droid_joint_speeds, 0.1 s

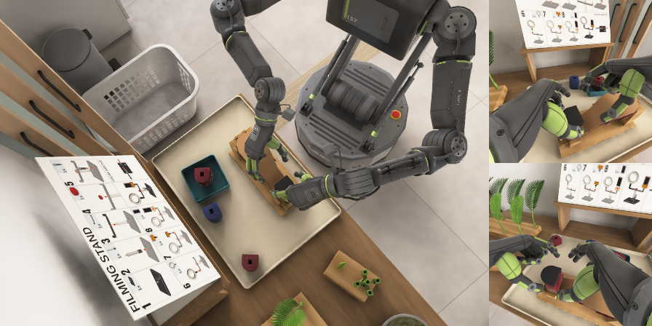R joints 91 23 -84 88 -125 60 -81, 616 29 159, 14 56 -82, 97 -24 0, 73, tips 15 3 124, 24 92 125, 6 90 126, -10 41 64, -22 40 58. L joints 68 32 -49 75 83 -59 25, 628 83 147, -9 -63 -77, -95 28 -11, 48, tips 15 -5 124, 15 -91 125, 6 -44 73, -10 -40 62, -21 -40 56. Torso joints 292. Camera 872 275 1267, -19 -27 -94, -60 79 -11

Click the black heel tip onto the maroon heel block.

[0.15, 0.34, 0.12, 0.25, 0.27, 0.12, -0.19, 0.26, 0.000, 0.000, 0.000, 0.000, 0.000, 0.000, 0.000, 0.000, 0.000, 0.000, 0.000, 0.000, 0.000, 0.000, 0.000, -0.07, 0.16, -0.11, 0.53, -0.59, 0.29, 0.23, 0.52, 0.000, 0.000, 0.000, 0.000, 0.000, 0.000, 0.000, 0.000, 0.009, 0.000, 0.000, 0.000, 0.000, 0.000, 0.000, 0.000]
